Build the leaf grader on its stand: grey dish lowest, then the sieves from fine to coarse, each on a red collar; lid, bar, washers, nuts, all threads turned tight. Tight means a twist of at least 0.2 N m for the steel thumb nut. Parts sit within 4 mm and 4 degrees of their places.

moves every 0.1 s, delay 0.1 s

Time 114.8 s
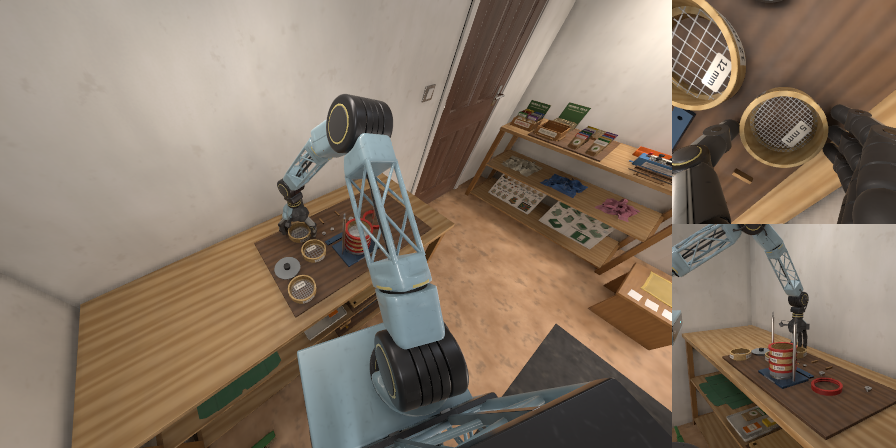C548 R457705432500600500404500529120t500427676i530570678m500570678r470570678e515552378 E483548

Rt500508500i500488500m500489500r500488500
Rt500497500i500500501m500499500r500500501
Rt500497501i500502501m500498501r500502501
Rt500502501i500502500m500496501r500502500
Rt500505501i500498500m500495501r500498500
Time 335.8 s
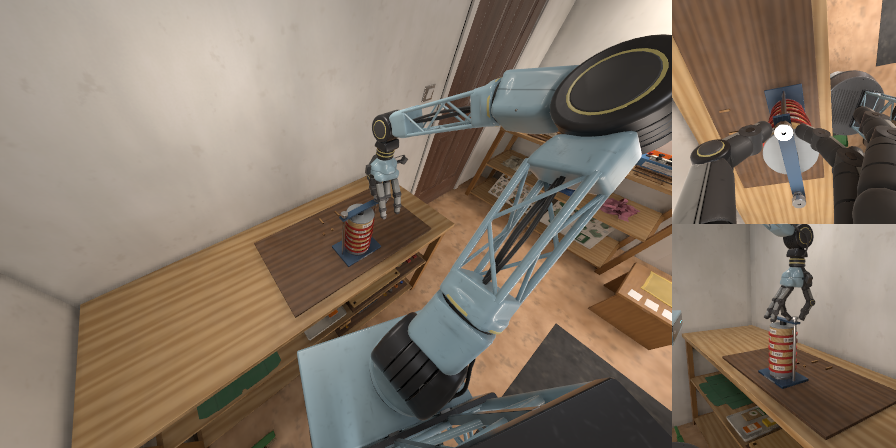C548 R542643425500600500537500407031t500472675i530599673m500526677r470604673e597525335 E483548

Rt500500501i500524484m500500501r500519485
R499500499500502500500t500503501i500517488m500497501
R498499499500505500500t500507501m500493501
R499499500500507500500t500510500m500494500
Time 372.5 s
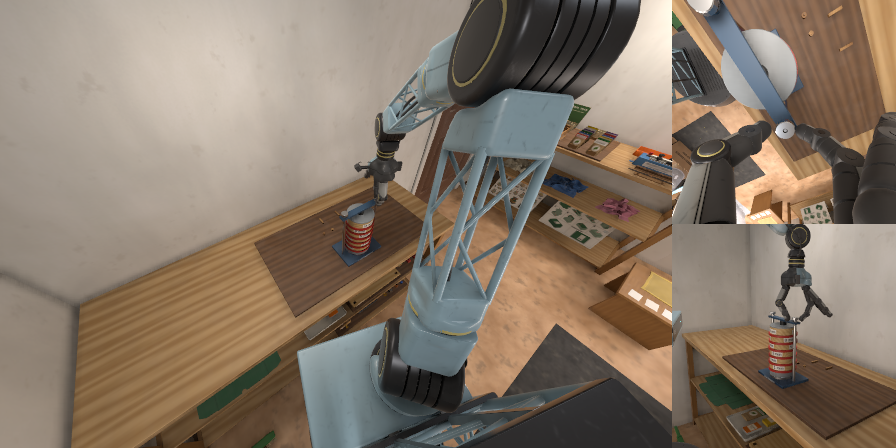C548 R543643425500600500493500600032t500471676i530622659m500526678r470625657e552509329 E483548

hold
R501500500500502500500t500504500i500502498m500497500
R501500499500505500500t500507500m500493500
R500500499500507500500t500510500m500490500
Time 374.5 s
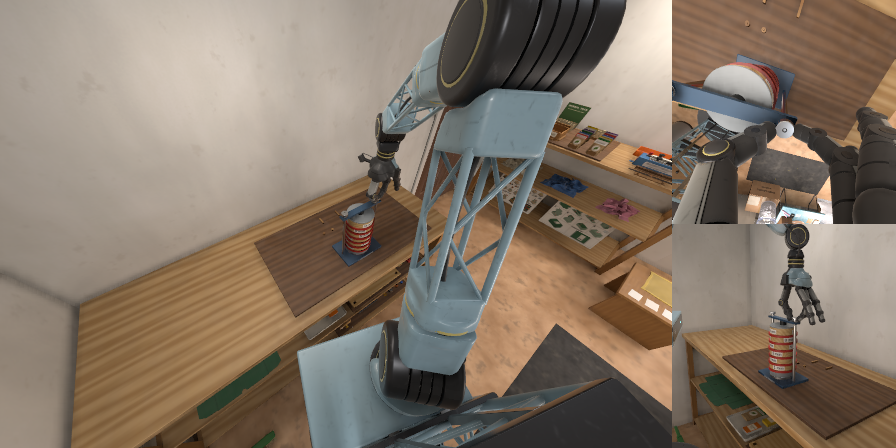C548 R543643424500600500564500577019t500478675i530602674m500521677r470599674e548509329 E483548

R500499500500518500500t500511496i500496502m500481493r500495502
R500499501500518500500t500510497i500497501m500483494r500498501
R500499501500518500500r500500501
R500499500500518500500t500512495m500481493r500502499
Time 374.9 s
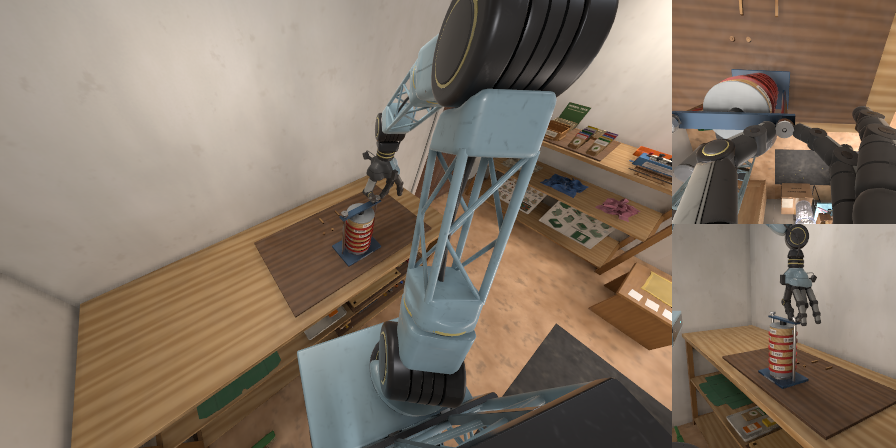C548 R543643424500600500584500554021t500477675i530597676m500521677r470592677e546509329 E483548

R500499500500518500500t500515494i500498500m500477491
R500499501500518500500t500518493m500474489
R500500501500519500500t500521491m500470486
R500499501500519500500t500523490m500467484
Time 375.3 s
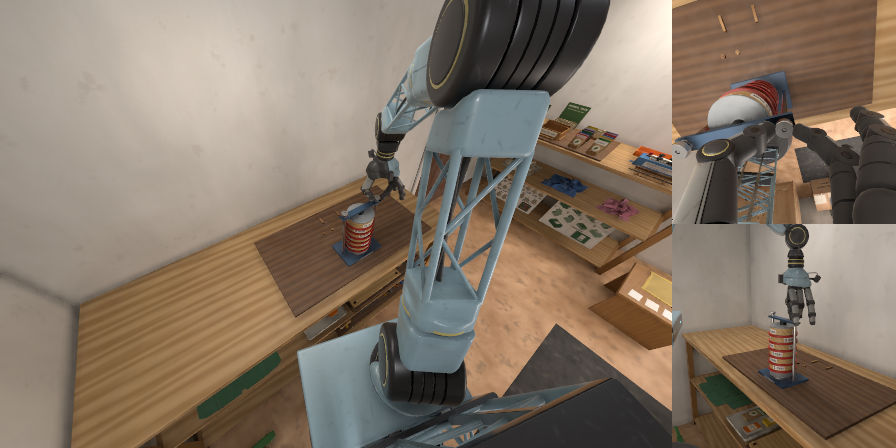C548 R543643424500600500596500529020t500477675i530594676m500520677r470594676e544508329 E483548

R501499501500518500500t500526488m500463481
R501499501500518500500
R501499501500518500500
R501499501500519500500
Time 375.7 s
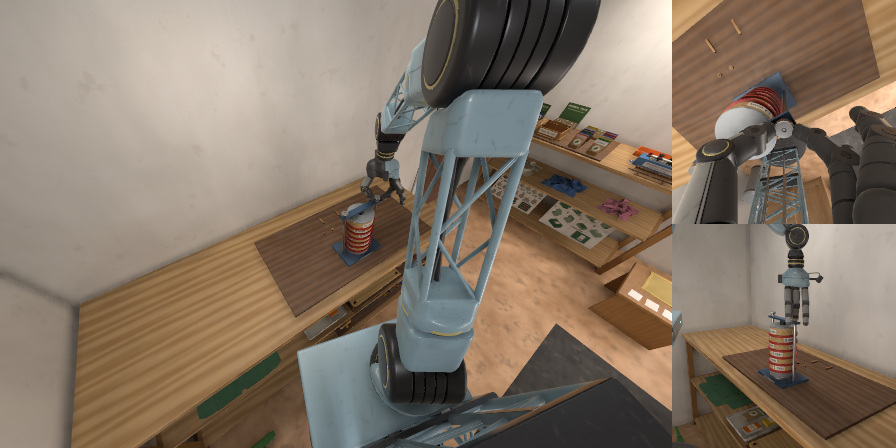C548 R543643424500600500600500501019t500477675i530594676m500520677r470594676e543509329 E483548

R501499501500519500500
R501499501500516500500
R501499501500511500500
R501499500500507500500
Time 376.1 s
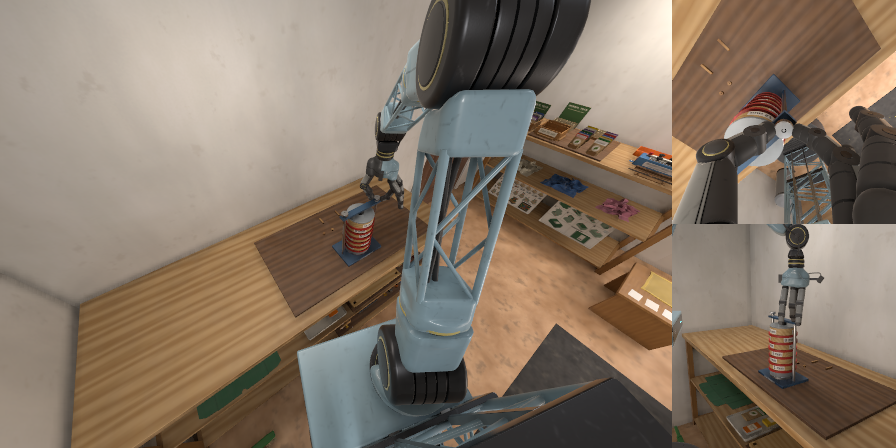C548 R543643424500600500597500475019t500477675i530594676m500520677r470594676e541509329 E483548

R501499500500506500500
R501499500500507500500
R501499500500507500500
R501499500500506500500
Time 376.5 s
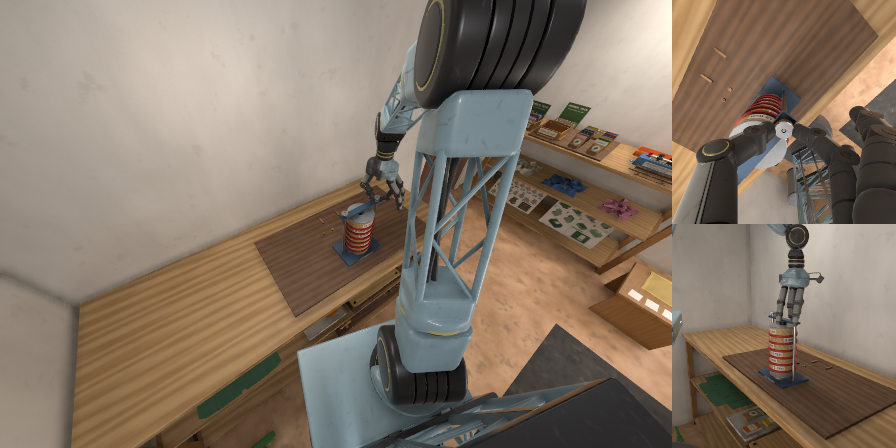C548 R542643424500600500594500466019t500477675i530594676m500520677r470594676e540509329 E483548

R501499500500506500500
R501499500500507500500
R502499500500507500500
R502499500500506500500
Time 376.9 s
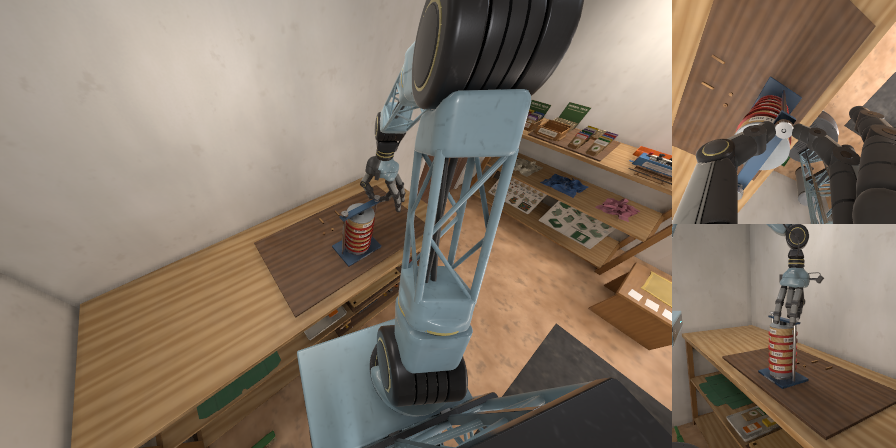C548 R542643424500600500591500458019t500477675i530594676m500520677r470594676e540509329 E483548

R500500500500499500500
hold
hold
hold
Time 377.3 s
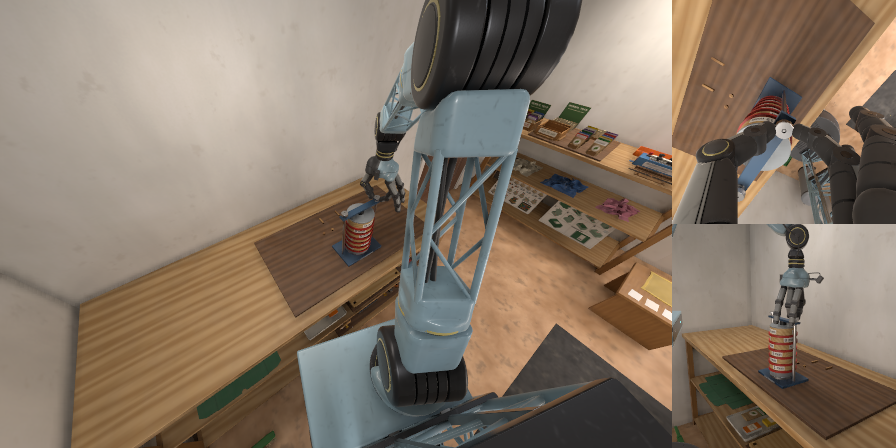C548 R542643425500600500590500456019t500478675i530594676m500520677r470594676e539509329 E483548

hold
R501500500500504500500
R501499500500508500500
R500499500500509500500m500464482
R500500500500508500500
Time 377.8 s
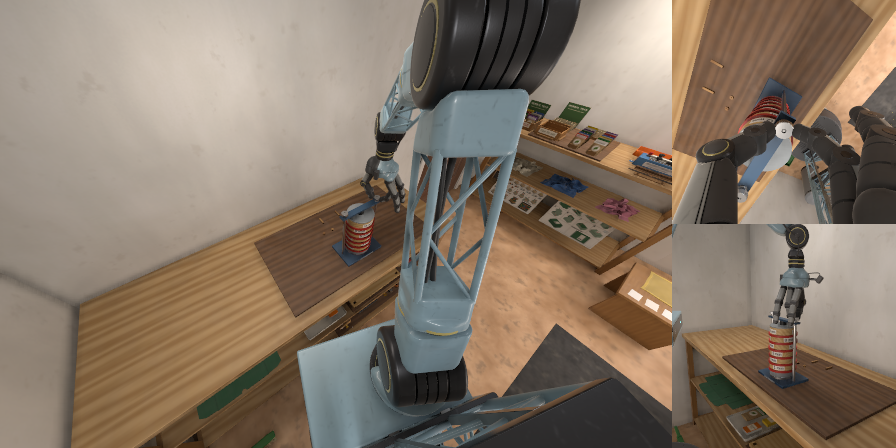C548 R542643424500600500588500452019t500478675i530594676m500520677r470594676e539509329 E483548

R501500500500505500500
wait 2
R500499499t500513495m500481493
Rt500501500m500499500
R501499500t500499500m500501500
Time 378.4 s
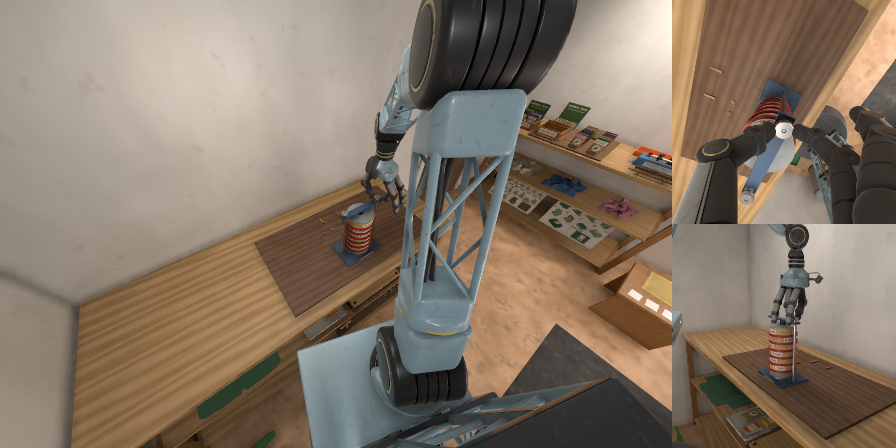C548 R542643424500600500584500446020t500477675i530594676m500520677r470594676e539509329 E483548

hold
Rt500500499
Rt500500499i500502499m500501500r500502499
Rt500496500i500504498m500505500r500504498
R500498500t500490500i500517491m500510500r500515492
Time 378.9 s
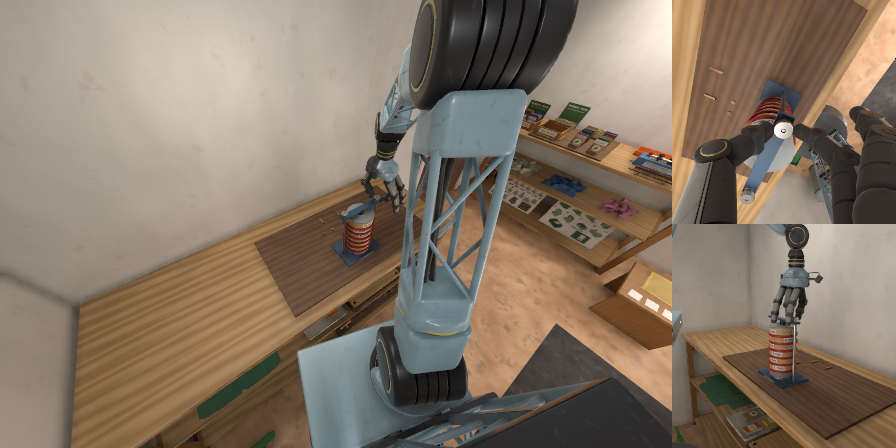C548 R543643425500600500584500446025t500475675i530594676m500522678r470594676e539509329 E483548

R500492500t500485500i500520489m500512500r500517491
R500484499t500490500i500517490r500521487
R502472497500499500500t500495500i500515489r500517488
R507464494500497500500i500511492r500512491
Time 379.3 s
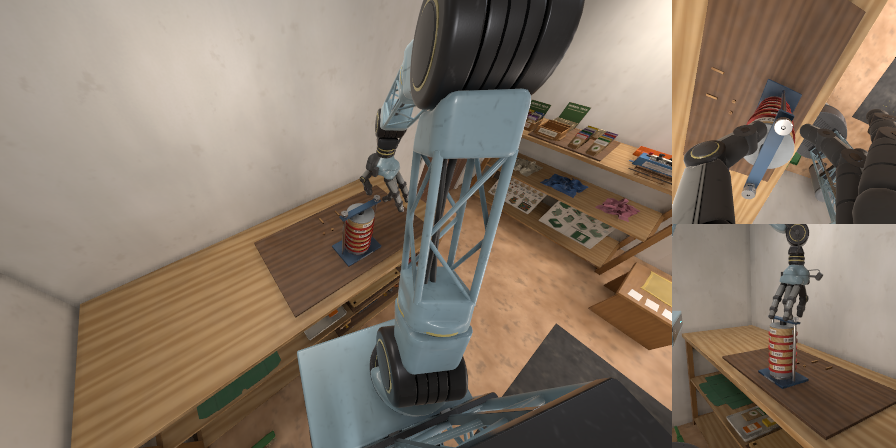C548 R543639424500600500584500445047t500463675i530613666m500533678r470612667e539508327 E483548

R518467485500492500500
R530476477500487500500i500504497r500503497
R538486472500483501500
R540494469499482501500
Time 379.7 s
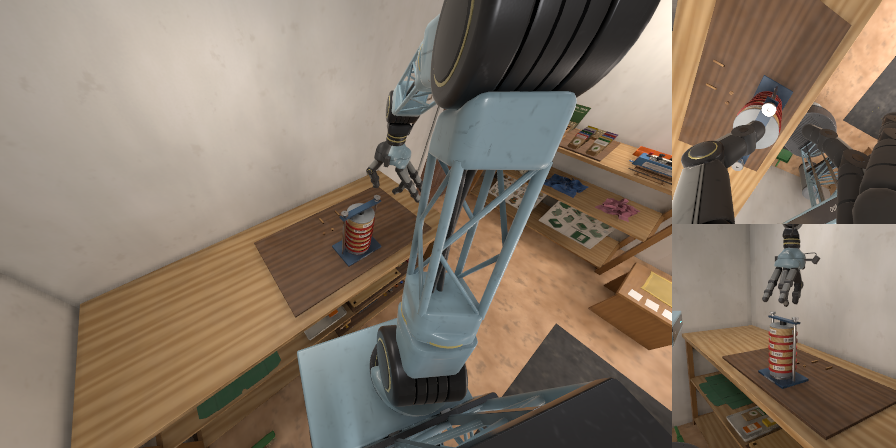C548 R548627420500600501588500453050t500462675i530624658m500535678r470624658e542504316 E483548

R540497468499481500500
R540497468499481499500
R539497469500482499500
R536498472500484500500
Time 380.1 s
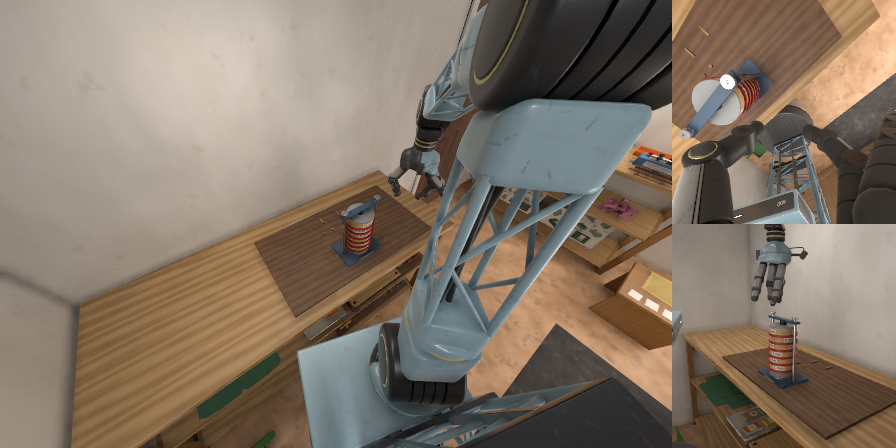C548 R565624407499600500598501479050t500462675i530625657m500535678r470624657e546501305 E483548

R528499479499488500500
R519499486499492499500
R509499494499496499500
hold
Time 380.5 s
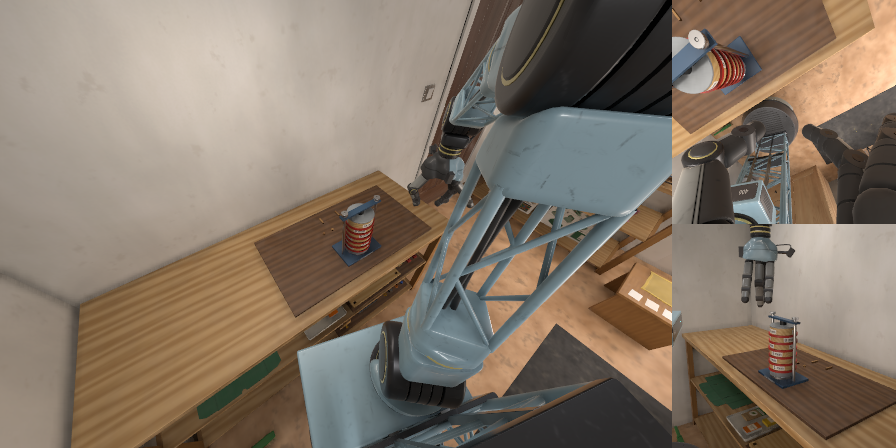C548 R580623396500600500600500502050t500462675i530625657m500535678r470624657e547500299 E483548

R500500500500500500500
hold
hold
hold
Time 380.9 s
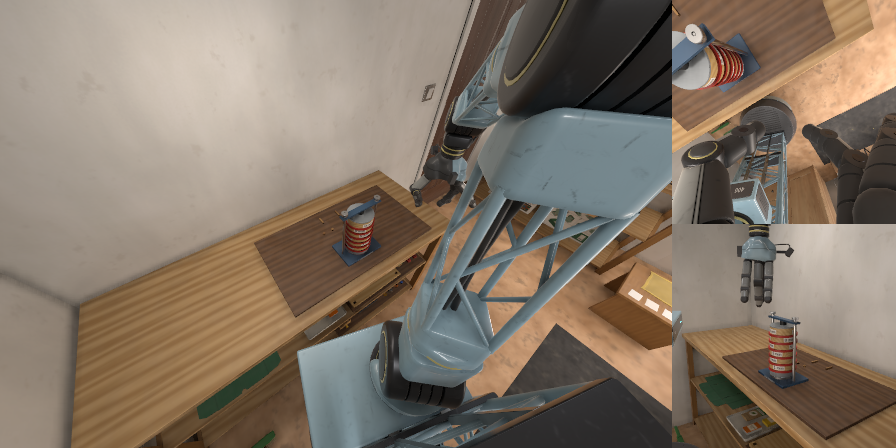C548 R581623395500600500600500503050t500462675i530625657m500535678r470624657e547500299 E483548

hold
hold
hold
hold
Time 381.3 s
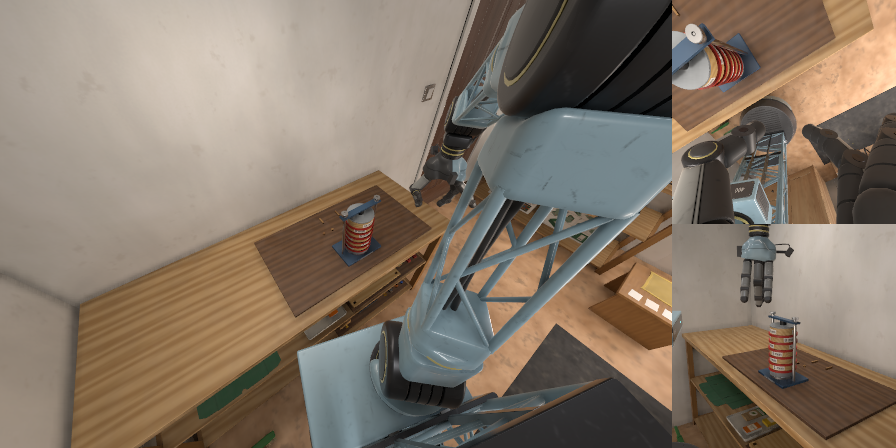C548 R581623395500600500600500503050t500462675i530625657m500535678r470624657e547500299 E483548

hold
hold
hold
hold
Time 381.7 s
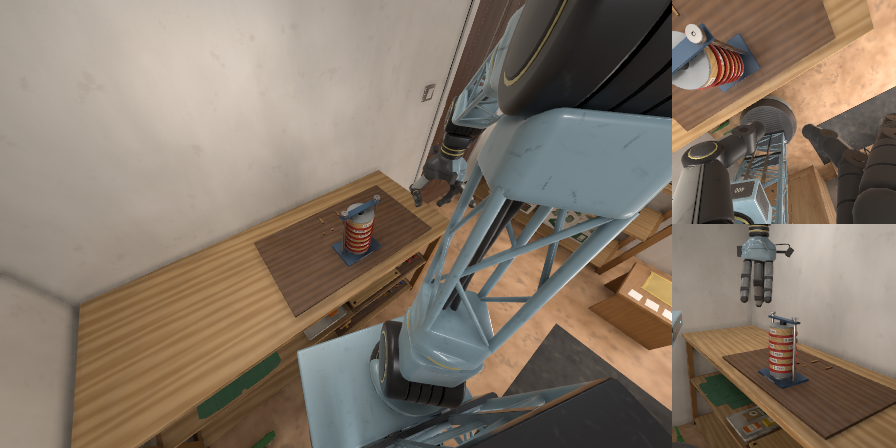C548 R581623395500600500600500503050t500462675i530625657m500535678r470624657e547500299 E483548

done
